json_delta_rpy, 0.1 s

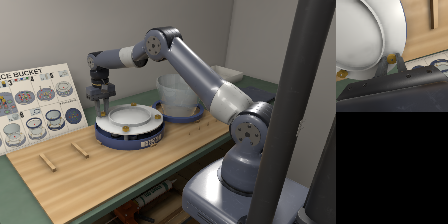R 693 96 98, -1 0 -100, 4 100 0, 25. Base. Camera -206 607 583, 64 -64 -42, -69 -72 4

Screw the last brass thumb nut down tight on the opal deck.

{"arm": {"rotation": {"roll": 0.0, "pitch": 0.0, "yaw": -11.0}, "grip": 0.00}}
